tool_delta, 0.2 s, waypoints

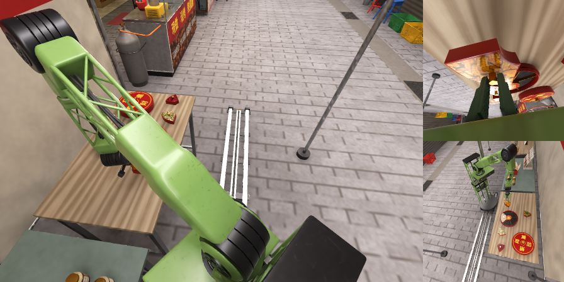R -395 880 630, 5 86 50, -99 0 11, 17. Base. Camera 1782, 0 75 66, 100 0 0

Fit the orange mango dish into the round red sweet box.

R483510509492500486484 B500500500
